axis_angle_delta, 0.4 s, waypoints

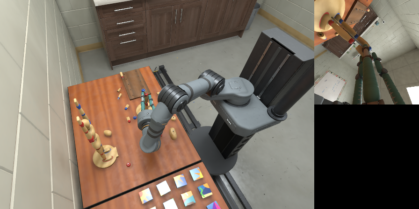R 496 -191 169, -25 -96 -14, 97 -26 4, 35. Base. Camera 668 411 920, -23 -56 -79, -93 37 0

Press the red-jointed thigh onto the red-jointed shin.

position: -0.2 -0.4 -1.0; rotation: 0.92 0.39 0.00 1.4; gripper: 0.0
